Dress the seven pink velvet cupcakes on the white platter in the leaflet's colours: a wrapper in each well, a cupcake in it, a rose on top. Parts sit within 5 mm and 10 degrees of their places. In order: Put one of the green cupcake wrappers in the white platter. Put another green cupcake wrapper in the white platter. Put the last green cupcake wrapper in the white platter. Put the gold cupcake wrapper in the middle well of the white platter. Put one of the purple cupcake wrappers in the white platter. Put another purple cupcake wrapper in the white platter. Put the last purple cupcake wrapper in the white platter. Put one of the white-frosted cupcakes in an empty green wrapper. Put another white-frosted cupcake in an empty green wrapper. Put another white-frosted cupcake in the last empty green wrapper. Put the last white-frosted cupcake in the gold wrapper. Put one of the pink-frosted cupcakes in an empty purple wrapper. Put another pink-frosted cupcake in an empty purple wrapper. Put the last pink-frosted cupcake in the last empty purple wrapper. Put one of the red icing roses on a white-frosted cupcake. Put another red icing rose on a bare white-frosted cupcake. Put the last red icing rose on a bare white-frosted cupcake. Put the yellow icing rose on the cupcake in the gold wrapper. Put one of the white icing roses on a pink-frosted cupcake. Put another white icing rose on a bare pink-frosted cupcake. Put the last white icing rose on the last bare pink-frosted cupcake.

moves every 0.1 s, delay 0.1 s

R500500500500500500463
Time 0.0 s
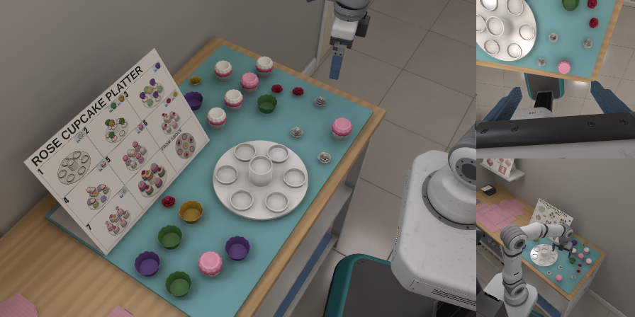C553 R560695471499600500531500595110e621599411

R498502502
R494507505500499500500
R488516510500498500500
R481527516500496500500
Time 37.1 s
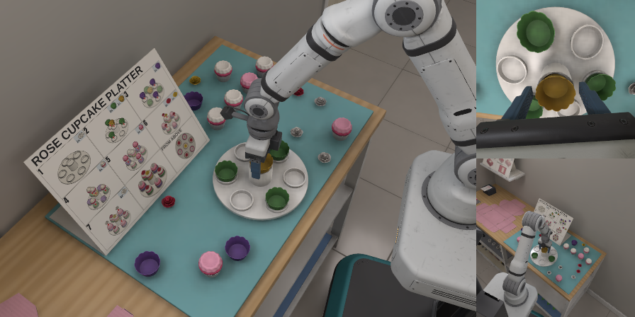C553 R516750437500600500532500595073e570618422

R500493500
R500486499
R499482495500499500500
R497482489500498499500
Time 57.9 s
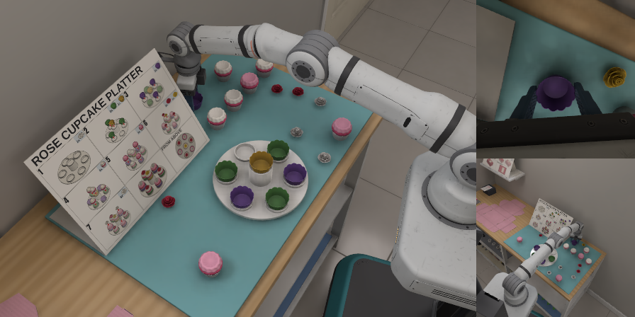C553 R467765505500600500511500599057e543682457

R509478501
R517473502
R525469496
R530469486
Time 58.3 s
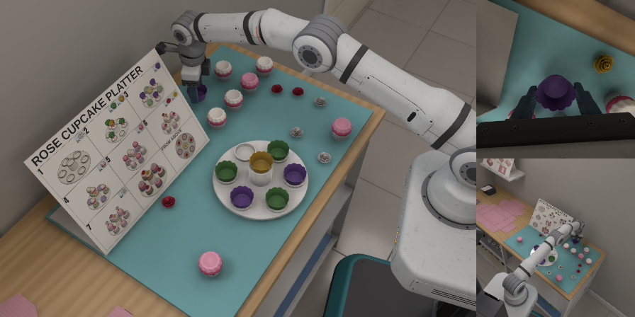C553 R472755505500600500511500599057e546671457

R531473474
R528478465
R525486458
R523492456
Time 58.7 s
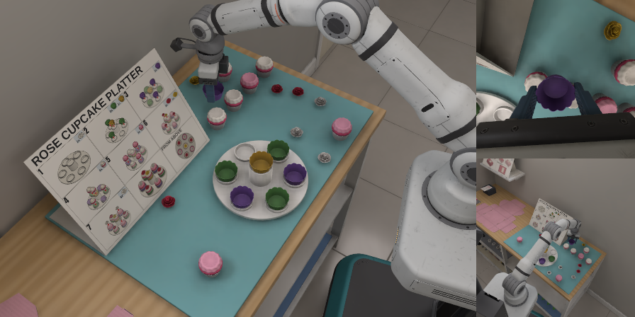C553 R485744493500600501511500599057e555647451

R522498455
R522502455
R522508455
R523512457
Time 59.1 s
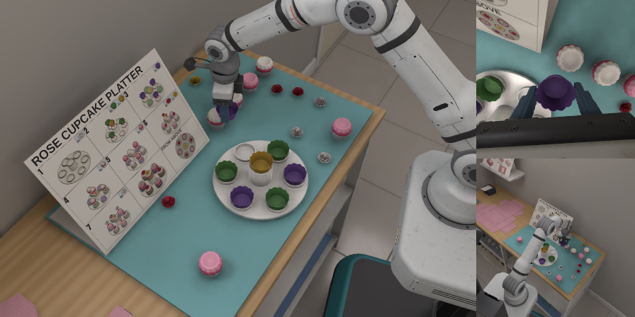C553 R495744474500600501511499599057e561632440

R524517462
R522519469
R516516479
R510512488
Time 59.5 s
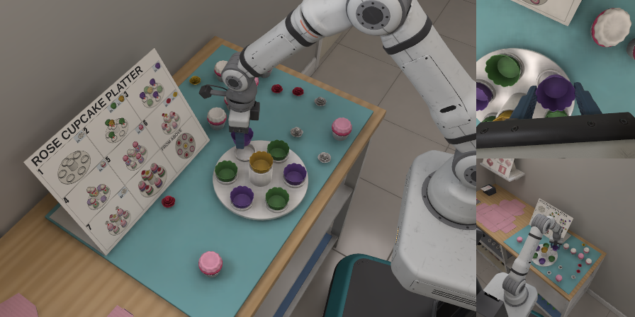C553 R504752459500600500511500599057e563627433

R505507496
hold
hold
R500499500
hold
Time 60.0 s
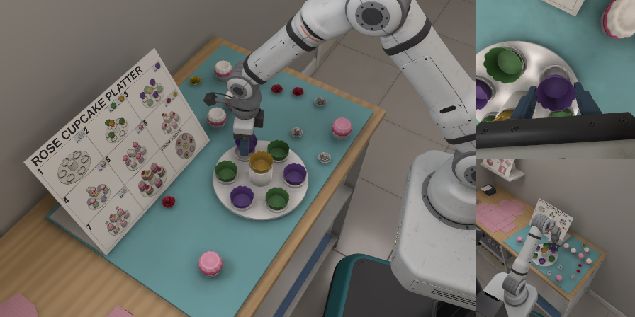C553 R506754457500600500511500599057e563627433

hold
R499505500
R498510500
R498513500
R499512500500500501500
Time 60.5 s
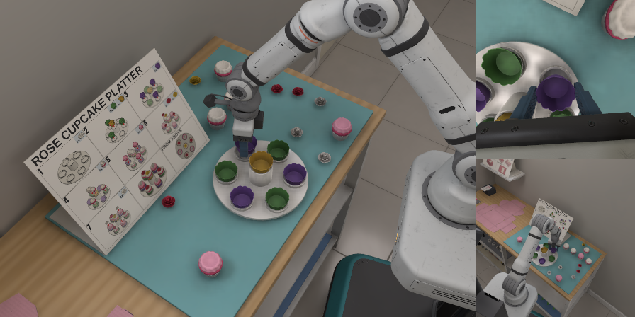C553 R506757457500600500511500599057e562628433

R500510500
R500507500
R500504500
R500501500500500500514
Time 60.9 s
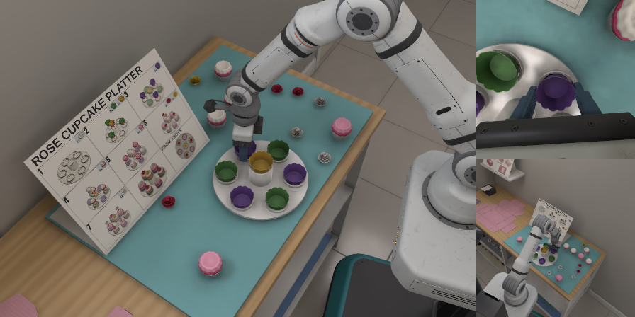C553 R505761457500600500511500599057e560631434

hold
hold
hold
hold
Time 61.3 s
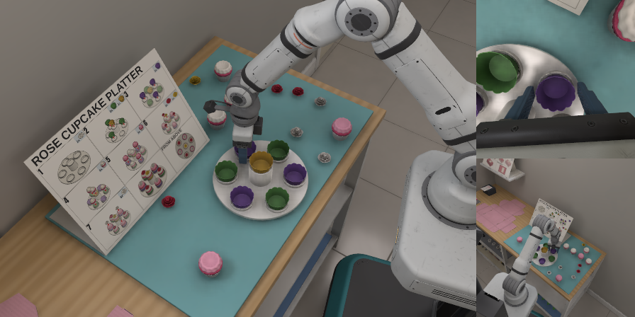C553 R505761457500600500511500599071e559631434

R500500500
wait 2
R500493500
R500486501
R498479505500499500500
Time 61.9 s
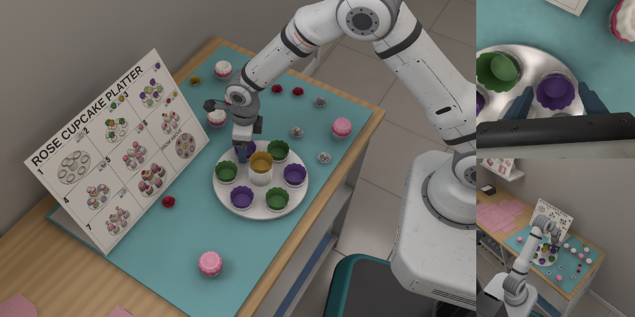C553 R505760457500600500511500599071e560630434

R494475511500497500500
R487474522500495500500
R481476532500493500500
R477484538500492499500
